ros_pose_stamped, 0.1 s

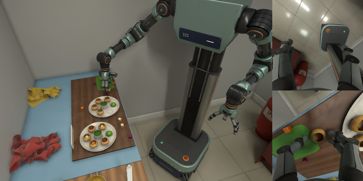R 371 -491 45, 0 0 -100, 86 51 0, 55, tips 0 -37 145, 12 35 146, -12 35 147. L 189 270 44, 0 0 -100, 0 -100 0, 126, tips 0 75 145, 12 -74 147, -12 -74 147. Base. Camera 1034 341 859, -59 -50 -63, -64 77 -1
right_pose: {position: {x: 0.3708, y: -0.4913, z: 0.0453}, orientation: {x: 0.496, y: 0.868, z: 0.001, w: 0.001}}
right_gripper: {position: 0.0551}
right_thumb: {thumb_x: 0.0000, thumb_y: -0.0369, thumb_z: 0.1453}
right_index: {index_x: 0.0115, index_y: 0.0355, index_z: 0.1463}
right_middle: {middle_x: -0.0115, middle_y: 0.0352, middle_z: 0.1467}
left_pose: {position: {x: 0.1887, y: 0.2698, z: 0.0437}, orientation: {x: -1.000, y: 0.000, z: 0.001, w: 0.001}}
left_gripper: {position: 0.1261}
left_thumb: {thumb_x: 0.0000, thumb_y: 0.0751, thumb_z: 0.1454}
left_index: {index_x: 0.0115, index_y: -0.0741, index_z: 0.1465}
left_middle: {middle_x: -0.0115, middle_y: -0.0741, middle_z: 0.1465}
base: {forward: 0.0000, left: 0.0000, turn_left: 0.000}

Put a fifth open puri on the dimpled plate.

right_pose: {position: {x: 0.3722, y: -0.4912, z: 0.0363}, orientation: {x: 0.496, y: 0.869, z: -0.002, w: 0.000}}
right_gripper: {position: 0.0554}
right_thumb: {thumb_x: 0.0000, thumb_y: -0.0371, thumb_z: 0.1453}
right_index: {index_x: 0.0115, index_y: 0.0350, index_z: 0.1463}
right_middle: {middle_x: -0.0115, middle_y: 0.0356, middle_z: 0.1467}
left_pose: {position: {x: 0.1887, y: 0.2696, z: 0.0438}, orientation: {x: -1.000, y: 0.000, z: 0.001, w: 0.001}}
base: {forward: 0.0001, left: 0.0000, turn_left: 0.000}
